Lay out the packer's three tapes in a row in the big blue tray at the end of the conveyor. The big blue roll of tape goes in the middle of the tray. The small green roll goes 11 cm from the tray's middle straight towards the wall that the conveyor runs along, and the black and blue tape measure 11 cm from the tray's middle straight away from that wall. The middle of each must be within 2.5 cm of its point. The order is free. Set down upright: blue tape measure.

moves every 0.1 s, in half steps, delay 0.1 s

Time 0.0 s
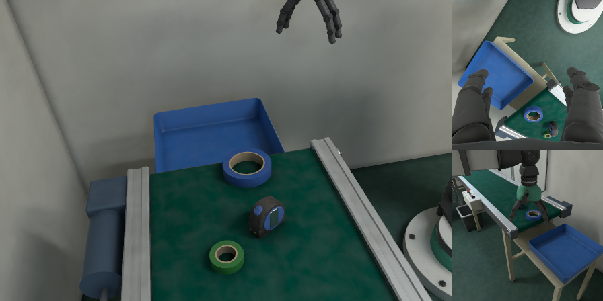C538 R546600499500600500580500440126t518426647i518574647m482574647r482426647e571539496

hold
R500504500
R500516500e500516500
R500532500e500530500
R500544500e500540500
R500554500e500544500
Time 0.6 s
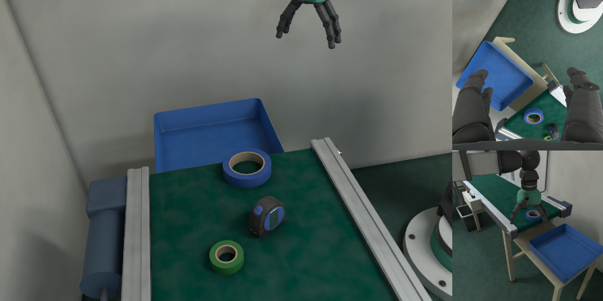C538 R546606499500600500580500440126t518426647i518574647m482574647r482426647e571545496

R500556500e500544500
R500556500e500542500
R500554500e500542500
R500556500e500542500
R500556500e500542500
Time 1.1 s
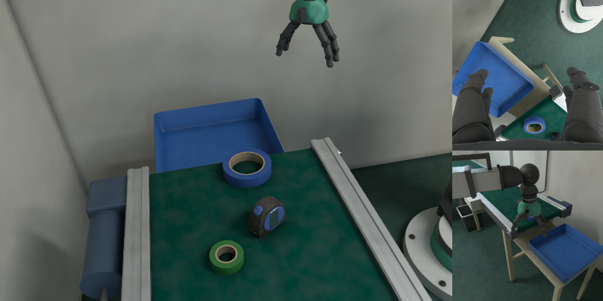C538 R546619499500600500580500440126t518426647i518574647m482574647r482426647e571557496

R500554500e500542500
R500546500e500542500
R500532500e500532500
hold
hold
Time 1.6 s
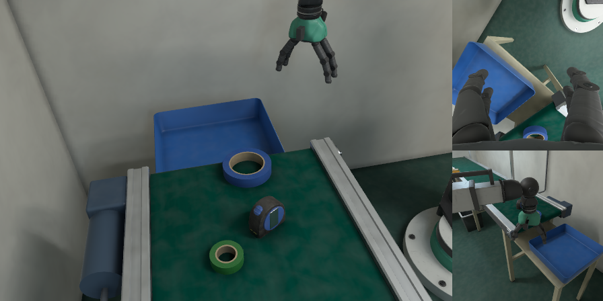C538 R546628499500600500580500440126t518426647i518574647m482574647r482426647e571566496

hold
hold
R493500478500502500500t500502500i500498500m500498500r500502500
R485500456t500511500i500489500m500489500r500511500
R476500433500504500500t500512500i500488500m500488500r500512500
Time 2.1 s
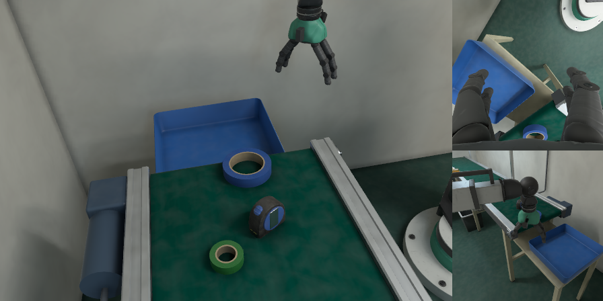C538 R545628494500600500580500440125t518429647i518570647m482570647r482430647e570566491

R471500418500506500500t500511500i500489500m500489500r500511500
R469500407500506500500t500507499i500490499m500490499r500510499
R470500405500506500500t500506500i500489500m500489500r500511500
R468500405500506500500t500505500i500489500m500489500r500511500
R467500407498506500500t500506500i500488500m500488500r500512500
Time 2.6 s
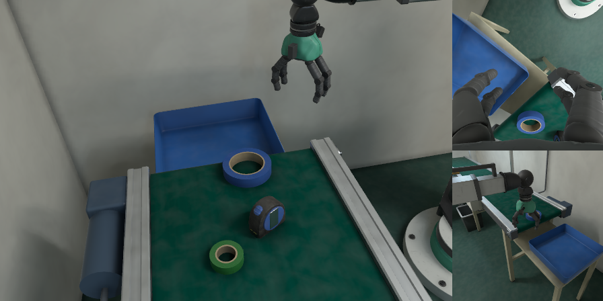C538 R537628472500600501576500436095t518443647i518554647m482554647r482446647e563566474

R467500407498506500500t500507500i500489500m500489500r500511500
R468500405498506502500t500508500i500496500m500496500r500504500
R468500405500506502500t500508500i500495500m500495500r500505500
R468500405500506500500t500509500
R468500405498506500500t500499500i500495500m500495500r500505500
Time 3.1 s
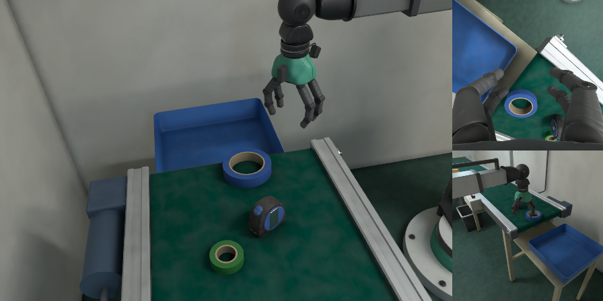C538 R528628442500600501572501431071t518455647i518542647m482542647r482458647e552566447

R467500407498506500500t500508499i500482497m500482497r500518497
R469500407500506500500t500502500i500497500m500497500r500503500
R468500405500506500500t500513499i500487498m500487498r500513498
R468500405498506500500t500501500i500509501m500509501r500491501
R468500405498506502500t500499500
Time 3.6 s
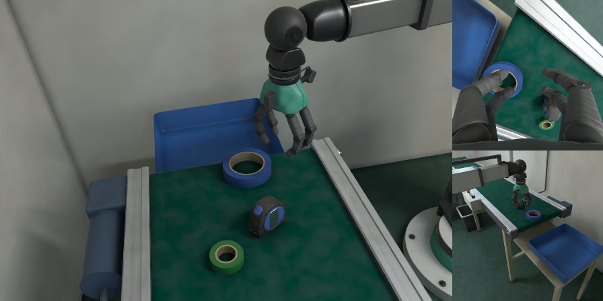C538 R519628416500600500568500426050t518464646i518530646m482530646r482469646e542566423

R470500405500506502500
R469500407500506500500i500504500m500504500r500496500
R469500411498506500500
R473500420498506500500
R479500436
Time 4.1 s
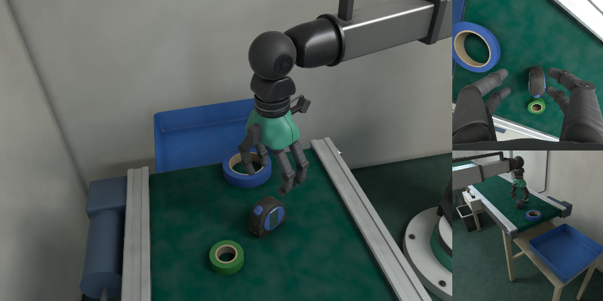C538 R511628390500600500563500423064t518460646i518540646m482540646r482460646e534566400

R485500456500502500500
R493500476
R496500489
hold
hold
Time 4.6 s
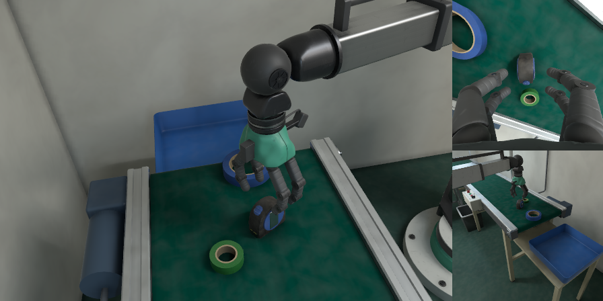C538 R509628384500600500563500422064t518460646i518540646m482540646r482460646e531566394

hold
R500504500
R500518500e500518500
R500534500e500534500
R500546500e500542500
R500550500e500544500
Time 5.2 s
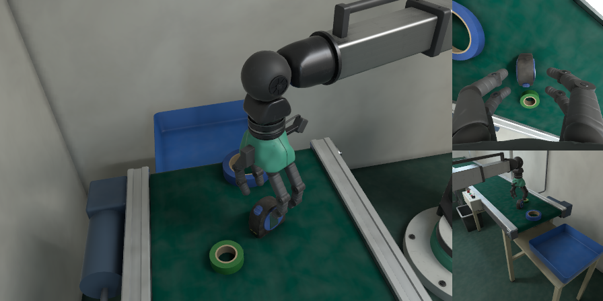C538 R509633384500600500563500422064t518460646i518540646m482540646r482460646e531573394

R500548500e500542500
R500538500e500538500
R500520500e500520500
hold
hold
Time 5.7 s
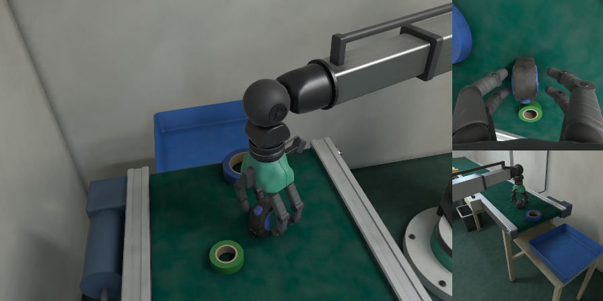C538 R509642384500600500563500422064t518460646i518540646m482540646r482460646e531580394

hold
hold
R497500503t500507500i500493500m500493500r500507500
R495500503t500512500i500488500m500488500r500512500
R496500501t500512500i500488500m500488500r500512500
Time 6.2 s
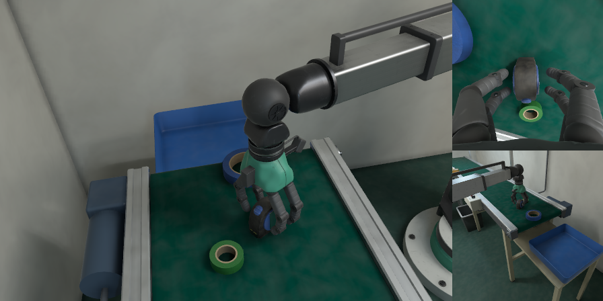C538 R508642384500600500563500422053t518466647i518535646m482535646r482465646e531580395

Rt500512500i500488500m500488500r500512500
Rt500512500i500488500m500488500r500512500
Rt500503500i500498500m500498500r500502500
Rt500507498i500490497m500490497r500510497
Rt500516494i500477491m500478491r500523491
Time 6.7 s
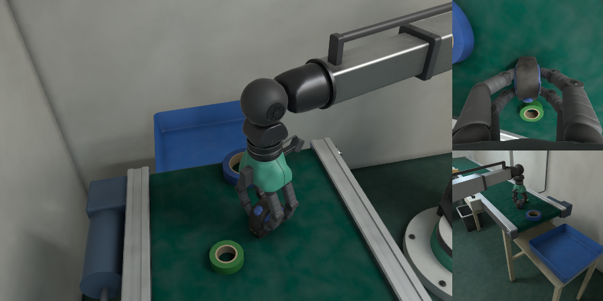C538 R508642384500600500563500422030t518477647i518523646m482523646r482477646e530580395

Rt500525489i500465483m500465483r500535483
Rt500524489i500466483r500534483
hold
hold
R500494502r500533484
R500482502e502482502
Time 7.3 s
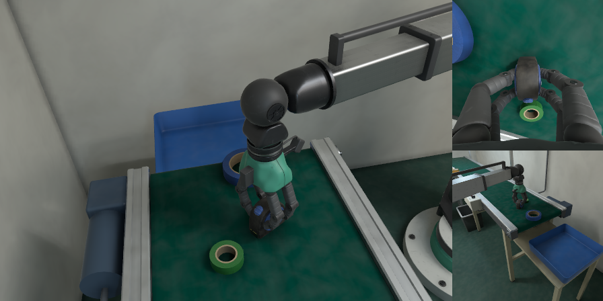C538 R508642384500600500563500422026t518480646i518521646m482521645r482479645e530580395

R500466500e502468500
R502456500e502458500
R502454500e502456500
R500462500e500464500
R500480500
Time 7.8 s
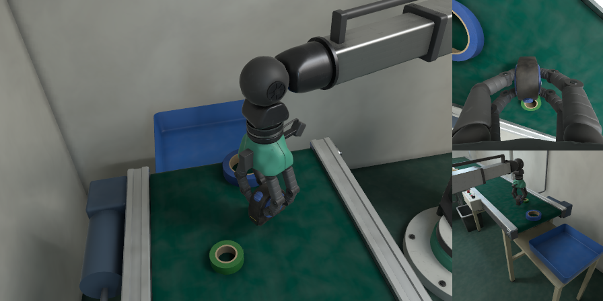C538 R508631384500600500563500422026t518480646i518521646m482521645r482479646e531569395

hold
hold
hold
hold
R499500522500504500500
R499500549500508500500
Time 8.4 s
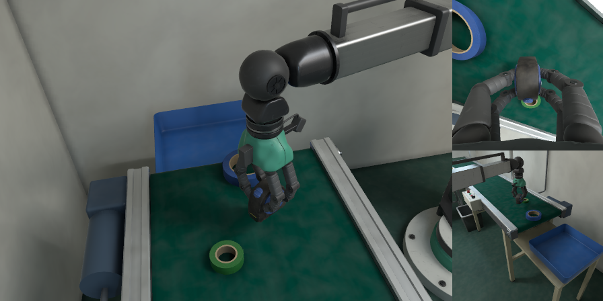C538 R508630385500600500562500422026t518480646i518521646m482521645r482479646e531569397

R500498576500510500500
R498500590500512500500
R498500602500512500500
R499500604500514500500
R499498604500514500500
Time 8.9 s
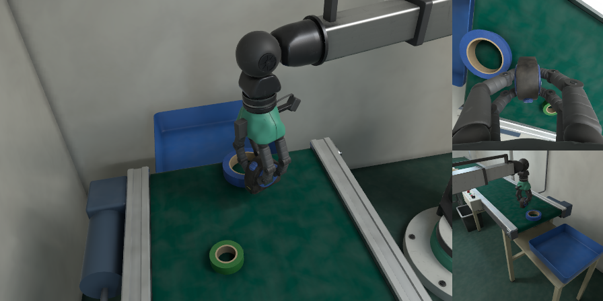C538 R507631408500600500554500416026t518480646i518521646m482521645r482479646e531569419

R497498606500514500500
R497500606502514500500
R499500604502514500500
R499500604500514500500
R497500606500514500500
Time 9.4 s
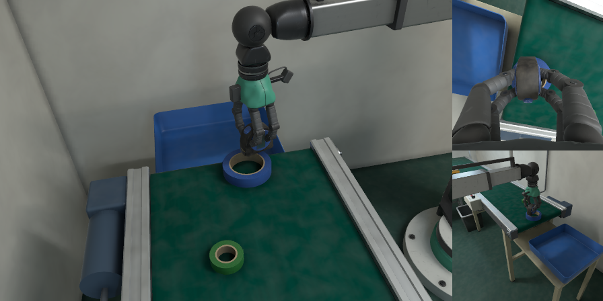C538 R507630438500600500541500409026t518480646i518521646m482521645r482479645e531569446

R497500606502514500500
R499500604502514500500
R499500604500514500500
R499500604500514500500
R499500604502514500500
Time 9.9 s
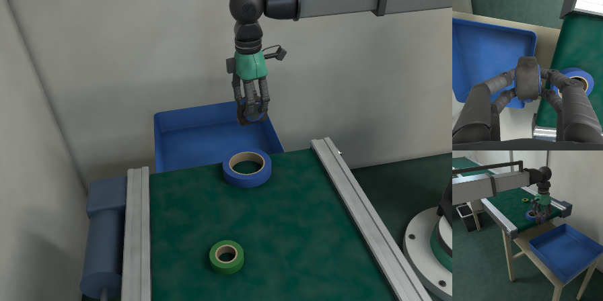C538 R506630467500600499528499404026t518480646i518521646m482521645r482479645e531569471

R497500604502512500500
R497500598500512500500
R499500588500512500500
R499500569500510498500
R499500549500506498500
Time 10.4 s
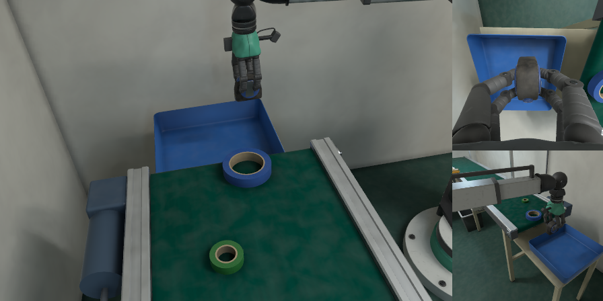C538 R505630494500600500517500401026t518480646i518521646m482521645r482479645e530569493

R500500529502504500500
R501500513
hold
hold
hold
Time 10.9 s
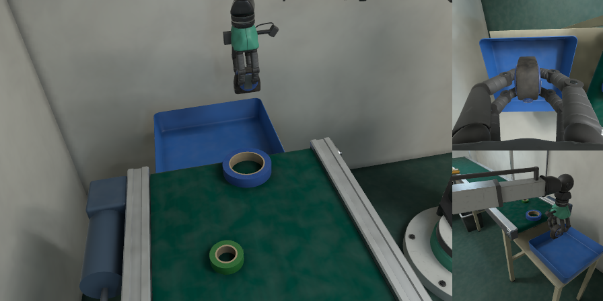C538 R505630500500600500514500401026t518480646i518521646m482521645r482479645e530569497

hold
R500506500e500508502
R500516500e500518502
R500526500e500528502
R500536500e500534500
R500546500e500542500
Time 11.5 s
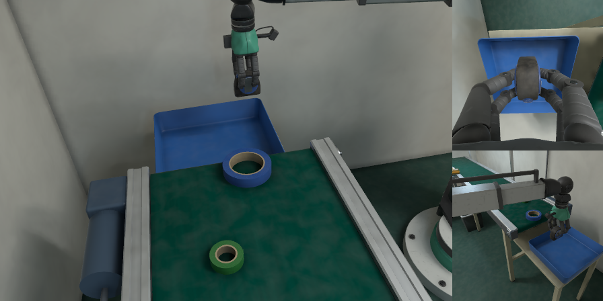C538 R505634500500600500514500401026t518480646i518521646m482521645r482479645e530572497

R500554500e500544500
R500554500e500542500
R500554500e500542500
R500556500e500542500
R500554500e500542500
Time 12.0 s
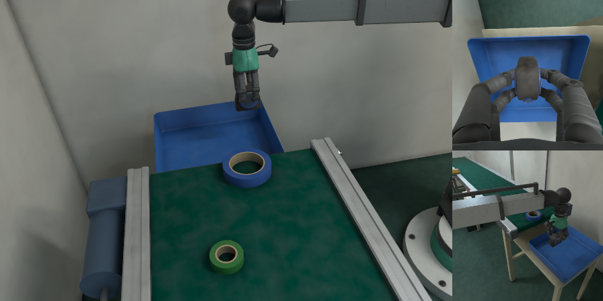C538 R505646500500600500514500401026t518480646i518521646m482521645r482479645e530584497

R500554500e500542500
R500556500e500542500
R500554500e500542500
R500554500e500542500
R500554500e500542500
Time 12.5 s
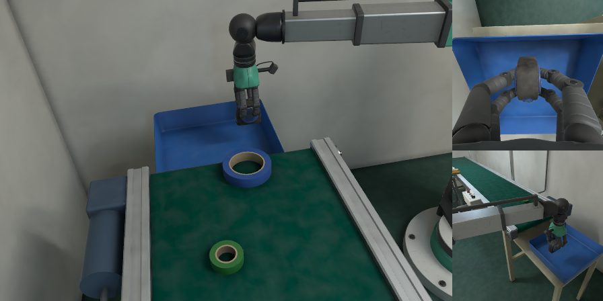C538 R505660500500600500514500401026t518480646i518521646m482521645r482479645e530599497

R500554500e500542500
R500554500e500542500
R500554500e500542500
R502552500e502542500
R502550500e502542500
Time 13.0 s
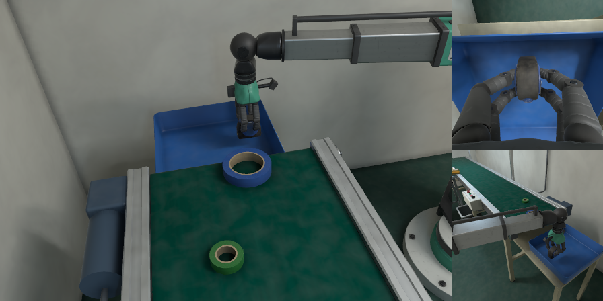C538 R505671500500600500514500401026t518480646i518521646m482521645r482479645e530609497

R500544500e500542500
R500534500e500536500
R500518500e500520500
Re500506500
hold
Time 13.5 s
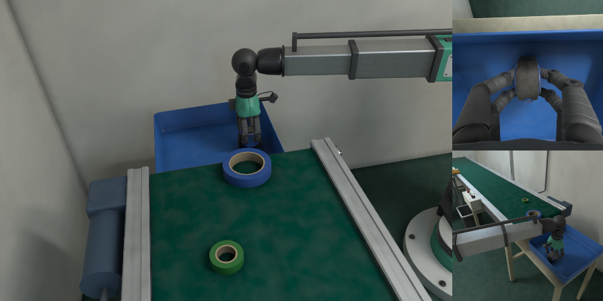C538 R505681500500600500514500401025t518480646i518521645m482521645r482479645e530619497

hold
R500502500t500521491i500470486m500470486r500530487
Rt500510496i500485495m500486495r500514495
Rt500499500i500500501m500500501r500500501
Rt500498500i500502500m500502500r500498500
Rt500497500i500503500m500503500r500498500
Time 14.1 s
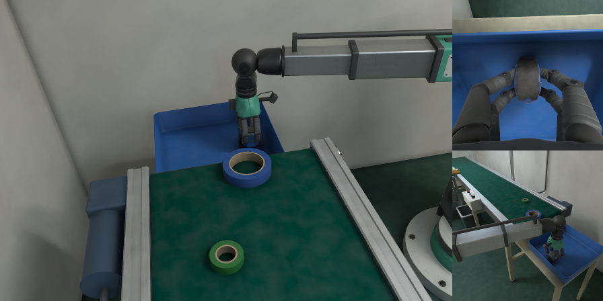C538 R505681500500600500514500401028t518478646i518522646m482522646r482478646e530619497

Rt500497500i500503500m500503500r500497500
Rt500491500i500509500m500509500r500491500
hold
Rt500494501m500507501
Rt500497501
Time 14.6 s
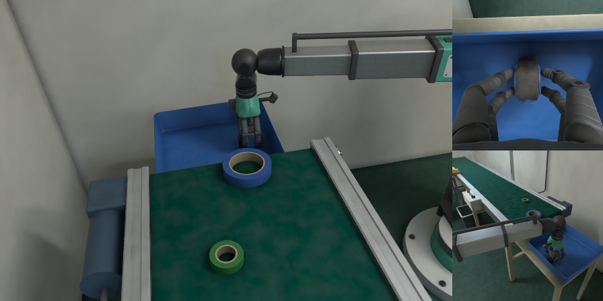C538 R505681500500600500514500401047t518468646i518531646m482531646r482469646e530619497

Ri500501501
Rr500499501
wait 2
R500498500
R500492500e500492500
R500480500e500480500
R500468500e500468500
R500458500e500460500
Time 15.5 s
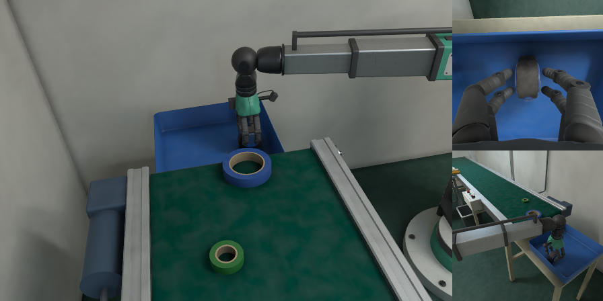C538 R505678500500600500514500401050t518467647i518533647m482533647r482467647e530615497

R500448500e500458500
R500442500e500456500
R500444500e500458500
R500444500e500458500
R500444500e500458500
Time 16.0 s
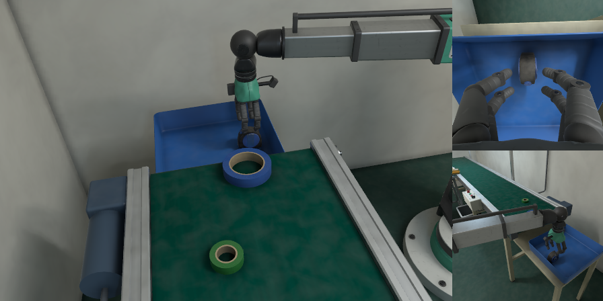C538 R505665500500600500514500401050t518467647i518533647m482533647r482467647e530603497

R500444500e500458500
R500444500e500458500
R500446500e500458500
R500446500e500458500
R500444500e500458500
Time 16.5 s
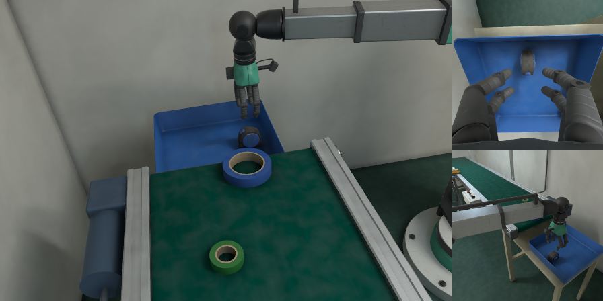C538 R505653500500600500514500401050t518467647i518533647m482533647r482467647e530590497

R500444500e500458500
R500444500e500458500
R500448500e500458500
R500458500e500458500
R500474500e500474500
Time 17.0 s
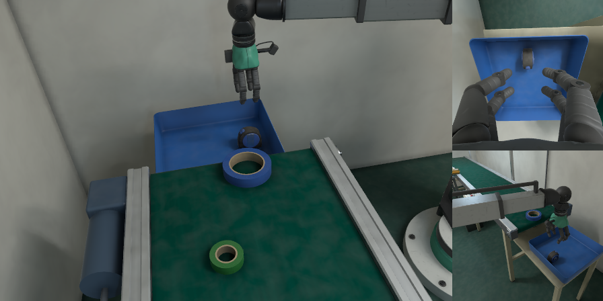C538 R505642500500600500514500401050t518467647i518533647m482533647r482467647e530580497

R500492500
hold
hold
hold
R498498479t500499500i500501500m500501500r500499500
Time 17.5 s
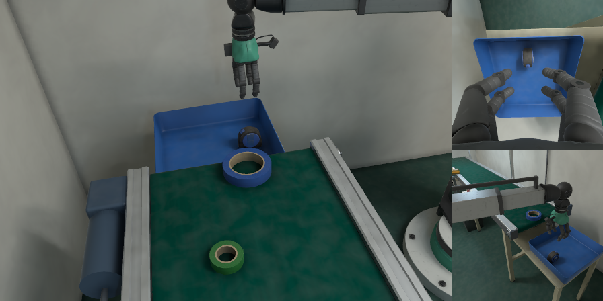C538 R505638500500600500514500401050t518467647i518533647m482533647r482467647e530577497

R498498454
R497500432
R496500417
R496500407
R497500405
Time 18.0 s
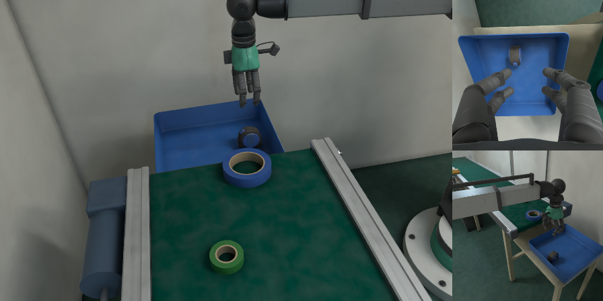C538 R504638486500600500514500401051t518466647i518533647m482533647r482466647e529577484

R497500405
R497500405
R497500405
R495500405
R495500405
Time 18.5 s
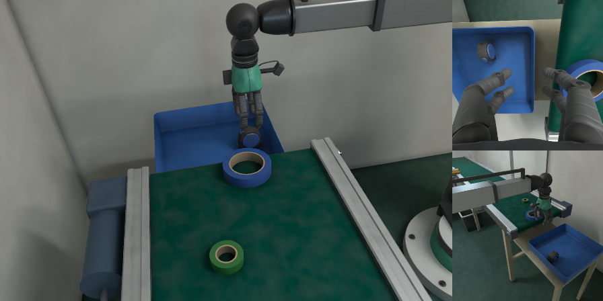C538 R504638459500600501514501401051t518466647i518533647m482533647r482466647e529577461

R497500405
R497500405
R497500405
R495500411
R497500420
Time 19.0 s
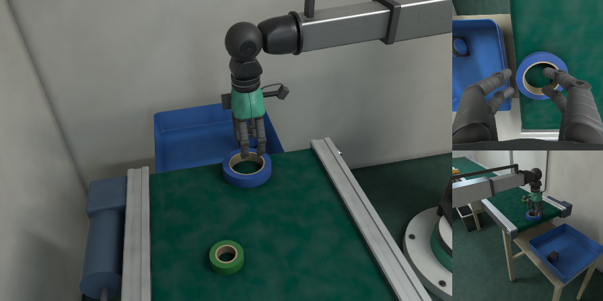C538 R503638430500600501514501401051t518466647i518533647m482533647r482466647e527577433

R498500436
R497500456
R497500475
R499500487
hold
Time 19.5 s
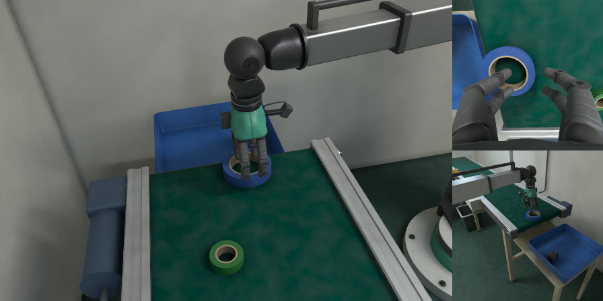C538 R502638416500600501514501401051t518466647i518533647m482533647r482466647e526577423

hold
hold
R500506500
R500520500e502520502
R500534500e502534502
R500542500e502540502
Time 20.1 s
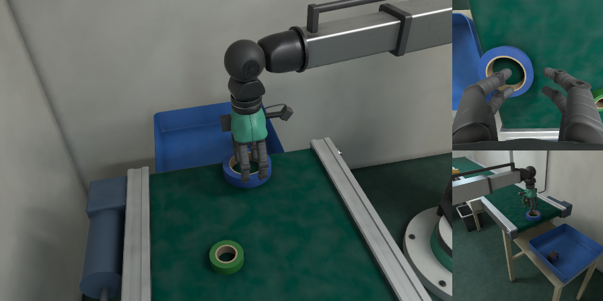C538 R502640416500600500514500401051t518466647i518533647m482533647r482466647e526579423

R500540500e502540502
R500528500e502528502
hold
hold
Rt500502500i500498500m500498500r500502500
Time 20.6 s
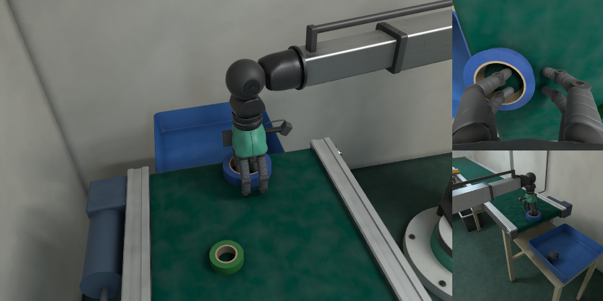C538 R502648416500600500514500401051t518466647i518533647m482533647r482466647e526587423

R500500500t500511500i500489500m500490500r500511500
Rt500512500i500488500m500488500r500513500
Rt500513500i500487500m500488500r500513500
Rt500513500i500487500m500487500r500513500
hold
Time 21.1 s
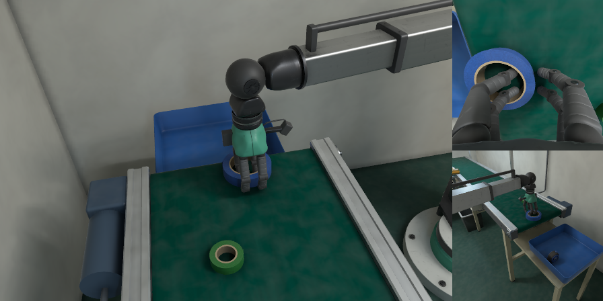C538 R502648416500600500514500401026t518480647i518521647m482522647r482479647e526587423

Rt500508497i500488496m500488496r500512496
Rt500513493i500479489m500480490r500522489
Rt500516491i500475487m500477488r500525487
Ri500477488m500479489
Rm500479490
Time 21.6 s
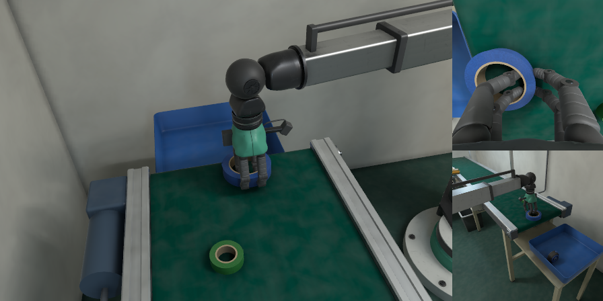C538 R502648416500600500514500401014t518485646i518515646m482515645r482484646e526587423

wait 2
R500498500
R500488500e502488502
R500472500e502472500
R500462500e502462500
R500464500i500477489m500478490r500524488e502466500
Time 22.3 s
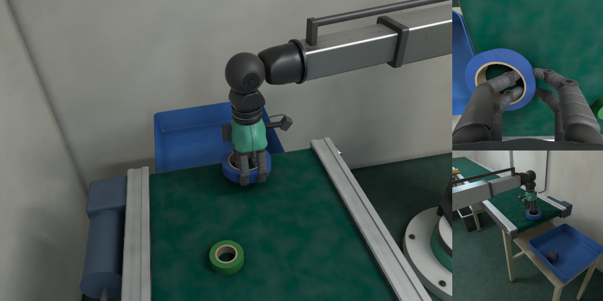C538 R502643416500600500514500401014t518485646i518515646m482515645r482484646e526582423

R500478500t501518491i500473486m500475487r500528485e502478500
Rt501521489i500470483m500471484r500532482
Rt501522488i500468482m500470483r500533481
hold
hold
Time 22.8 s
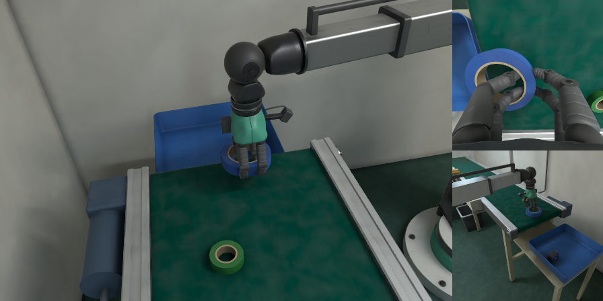C538 R502640416500600500514500401013t518486645i518515645m482515645r482485646e526579423

R496500520
R489500543
R481500566
R476500579
R472500588500502500500
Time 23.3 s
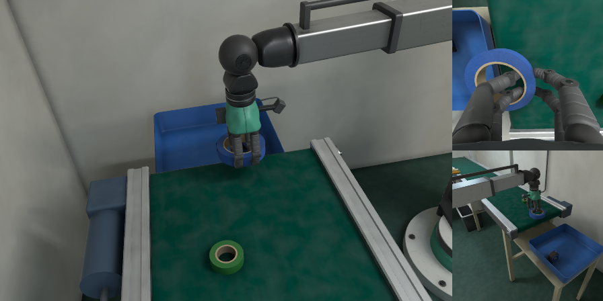C538 R498640429500600500514500401013t518486645i518515645m482515645r482485646e522579435

R472500590
R474500590
R474500590
R473500592
R473500592
